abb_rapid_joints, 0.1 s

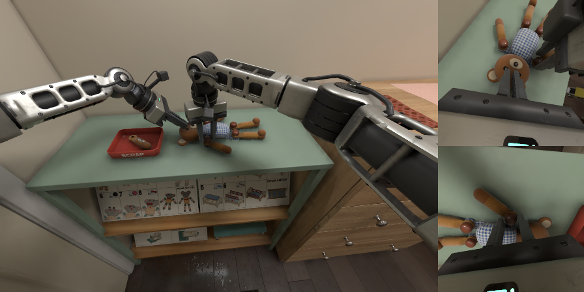R joints 86 4 -82 58 -98 94 -144, 533 -2 37, 0 0 -100, -31 95 0, 30. L joints 87 34 -91 72 -63 54 -46, 583 78 56, 19 -64 -74, -96 -28 0, 6. Torso joints 342. Base. Camera 121 -7 371, 74 -6 -68, -8 -100 0
T_ROB_R: MoveAbsJ [85.7,3.8,-81.8,58.1,-97.9,94.2,-144.1], vmax, fine, tool0;
T_ROB_R: g_MoveTo 29.7;
T_ROB_L: MoveAbsJ [86.6,34.2,-91.2,72.1,-62.6,53.8,-46.4], vmax, fine, tool0;
T_ROB_L: g_MoveTo 6.4;
Set_torso [341.7];
Set_base [0.0,0.0,0.0];

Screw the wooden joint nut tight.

T_ROB_R: MoveAbsJ [85.8,3.5,-82.1,57.2,-97.6,93.9,-148.6], vmax, fine, tool0;
T_ROB_R: g_MoveTo 19.7;
T_ROB_L: MoveAbsJ [85.9,33.5,-91.8,71.3,-63.2,53.6,-46.7], vmax, fine, tool0;
T_ROB_L: g_MoveTo 8.0;
